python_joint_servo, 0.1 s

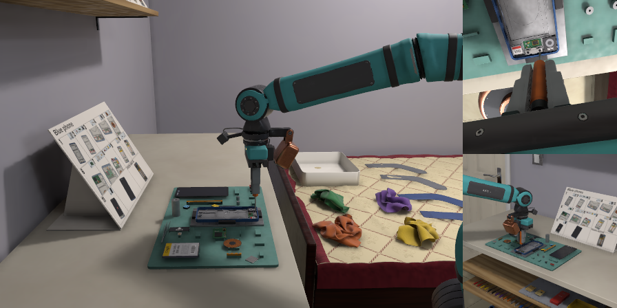R joints 18 -6 113 0 73 154, 559 -159 890, 0 0 -100, 13 -99 -1, 15. Base. Camera 538 821 1274, 8 -95 -29, -100 -8 -1
arm.servo_j([0.311, -0.101, 1.976, 0.004, 1.269, 2.696])
arm.gripper.move(0.015)
base.move(0.000, 0.000, 0.000)

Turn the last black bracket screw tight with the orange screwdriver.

arm.servo_j([0.306, -0.103, 1.976, -0.006, 1.267, 2.119])
arm.gripper.move(0.000)
